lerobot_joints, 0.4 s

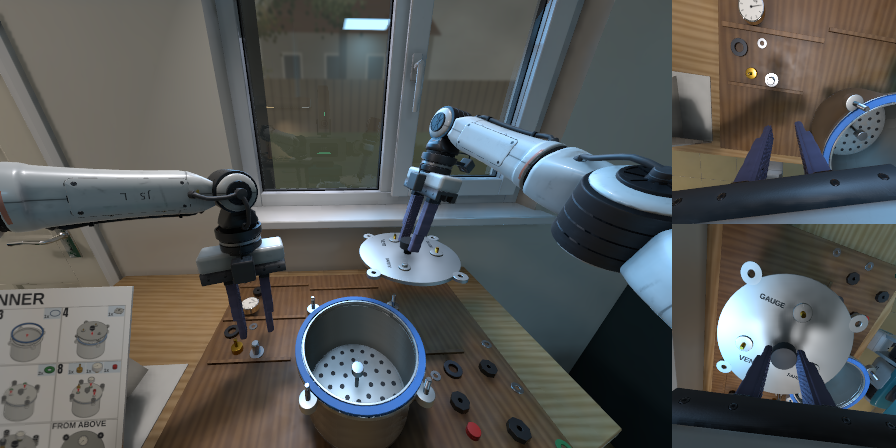R joints 109 15 -100 24 115 -105 -83, 616 -219 259, -5 21 -98, -99 -11 3, 39. L joints 117 24 -113 85 -59 84 68, 482 117 166, -9 -2 -100, 26 -97 0, 36. Torso joints 362. Base. Camera 163 -7 516, 91 -7 -41, -8 -100 0
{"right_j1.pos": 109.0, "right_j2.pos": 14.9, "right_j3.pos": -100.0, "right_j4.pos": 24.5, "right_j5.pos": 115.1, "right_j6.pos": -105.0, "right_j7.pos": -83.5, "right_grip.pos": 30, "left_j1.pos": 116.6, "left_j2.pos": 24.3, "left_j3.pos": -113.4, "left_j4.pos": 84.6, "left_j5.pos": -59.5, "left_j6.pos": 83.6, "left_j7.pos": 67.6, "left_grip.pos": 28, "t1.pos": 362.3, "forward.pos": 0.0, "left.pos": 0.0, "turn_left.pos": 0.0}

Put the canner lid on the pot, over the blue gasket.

{"right_j1.pos": 113.2, "right_j2.pos": 12.6, "right_j3.pos": -99.3, "right_j4.pos": 29.8, "right_j5.pos": 117.2, "right_j6.pos": -111.4, "right_j7.pos": -101.6, "right_grip.pos": 23, "left_j1.pos": 110.2, "left_j2.pos": 26.7, "left_j3.pos": -115.5, "left_j4.pos": 66.1, "left_j5.pos": -60.9, "left_j6.pos": 88.4, "left_j7.pos": 48.4, "left_grip.pos": 28, "t1.pos": 360.1, "forward.pos": -0.2, "left.pos": 0.0, "turn_left.pos": 0.0}
